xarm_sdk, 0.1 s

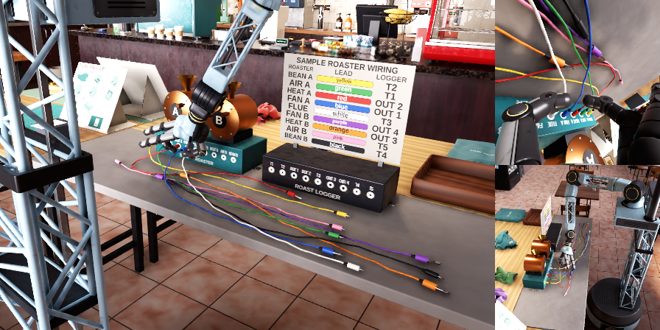R 535 237 76, 6 57 -82, -68 63 38, 17, tips 0 -21 158, 30 125 157, 0 19 160, -30 124 157. Base. Camera -430 -820 586, 73 58 -36, 62 -78 3
arm.set_servo_cartesian([534.8, 236.6, 76.5, 155.0, 25.1, -144.1])
arm.set_gripper_position(96)
arm.move_thumb(0.0, -21.3, 157.9)
arm.move_index(30.3, 124.8, 156.6)
arm.move_middle(0.0, 19.1, 160.2)
arm.move_ring(-30.3, 124.3, 156.8)
base.move(0.0, 0.0, 0.0)

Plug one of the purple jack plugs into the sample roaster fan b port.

arm.set_servo_cartesian([520.5, 234.4, 76.0, 159.8, 24.7, -128.6])
arm.set_gripper_position(93)
arm.move_thumb(0.0, -21.4, 158.3)
arm.move_index(30.3, 124.2, 157.4)
arm.move_middle(0.0, 19.7, 160.4)
arm.move_ring(-30.3, 124.6, 156.5)
